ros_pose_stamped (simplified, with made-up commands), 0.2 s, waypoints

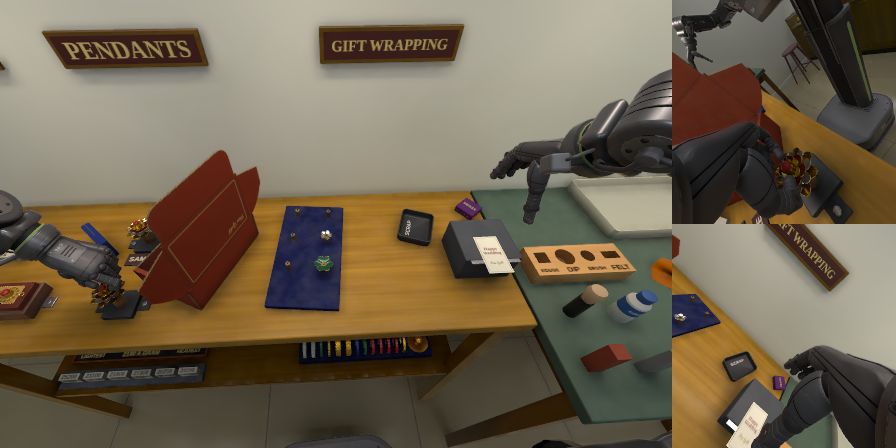R 435 -312 257, 0 0 -100, 100 0 0, 81, tips 13 -10 103, 18 89 104, 3 90 105, -11 90 102, -24 88 86. L 440 403 69, 0 -1 -100, 22 97 -1, 12, tips 15 -22 91, 14 -57 92, 5 -36 62, -8 -33 55, -18 -33 49. Base. Camera 130 -7 568, 65 -6 -76, -9 -100 0
right_pose: {position: {x: 0.4346, y: -0.3117, z: 0.2574}, orientation: {x: -0.707, y: -0.707, z: 0.000, w: 0.001}}
right_gripper: {position: 0.0806}
right_thumb: {thumb_x: 0.0125, thumb_y: -0.0103, thumb_z: 0.1033}
right_index: {index_x: 0.0178, index_y: 0.0890, index_z: 0.1043}
right_middle: {middle_x: 0.0033, middle_y: 0.0896, middle_z: 0.1053}
right_ring: {ring_x: -0.0105, ring_y: 0.0899, ring_z: 0.1022}
right_little: {little_x: -0.0237, little_y: 0.0878, little_z: 0.0858}
left_pose: {position: {x: 0.4401, y: 0.4034, z: 0.0694}, orientation: {x: -0.112, y: -0.994, z: 0.003, w: 0.002}}
left_gripper: {position: 0.0125}
left_thumb: {thumb_x: 0.0145, thumb_y: -0.0217, thumb_z: 0.0907}
left_index: {index_x: 0.0143, index_y: -0.0573, index_z: 0.0918}
left_middle: {middle_x: 0.0055, middle_y: -0.0363, middle_z: 0.0622}
left_ring: {ring_x: -0.0082, ring_y: -0.0333, ring_z: 0.0550}
left_little: {little_x: -0.0178, little_y: -0.0326, little_z: 0.0493}
base: {forward: 0.0000, left: 0.0000, turn_left: 0.000}

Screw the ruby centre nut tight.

right_pose: {position: {x: 0.4344, y: -0.3118, z: 0.2574}, orientation: {x: -0.707, y: -0.707, z: 0.001, w: 0.001}}
left_pose: {position: {x: 0.4401, y: 0.4036, z: 0.0705}, orientation: {x: -0.112, y: -0.994, z: 0.003, w: 0.002}}
left_gripper: {position: 0.0157}
left_thumb: {thumb_x: 0.0140, thumb_y: -0.0173, thumb_z: 0.0907}
left_index: {index_x: 0.0138, index_y: -0.0613, index_z: 0.0918}
left_middle: {middle_x: 0.0055, middle_y: -0.0363, middle_z: 0.0618}
left_ring: {ring_x: -0.0083, ring_y: -0.0335, ring_z: 0.0544}
left_little: {little_x: -0.0183, little_y: -0.0331, little_z: 0.0492}
